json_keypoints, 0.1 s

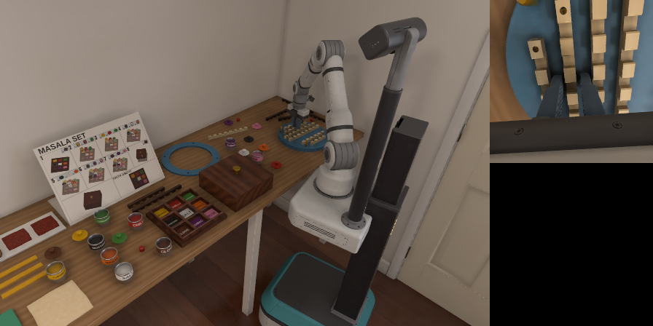R 417 -385 894, 0 0 -100, -96 27 0, 19. Base. Camera -230 1211 1859, 42 -70 -58, -84 -54 5
{"arm": {"points": [417.3, -384.5, 1014.4, 436.3, -389.8, 894.4, 398.4, -379.3, 894.4]}, "base": [0.0, 0.0, 0.000]}

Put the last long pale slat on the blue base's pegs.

{"arm": {"points": [417.5, -384.5, 1022.2, 436.4, -389.9, 902.2, 398.5, -379.3, 902.2]}, "base": [-0.1, 0.0, 0.001]}
